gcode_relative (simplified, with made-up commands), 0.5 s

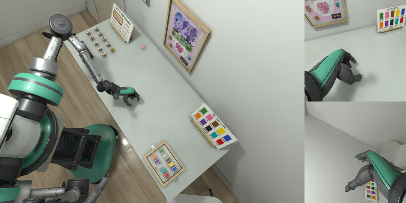R 516 -99 559, 67 72 17, 74 -65 -13, 96, tips 15 -12 123, 21 106 124, 4 106 125, -13 107 122, -28 104 102. L 418 325 64, 35 -36 -86, -68 -73 2, 25, tips 15 -19 124, 15 -75 125, 6 -44 74, -10 -40 66, -22 -40 59. Base. Camera 567 4 1004, -4 35 -94, 98 18 3

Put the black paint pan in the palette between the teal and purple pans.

T2 G91 G1 X-30.3 Y53.2 Z-20.0 A4.7 B3.3 C0.2 S25.7
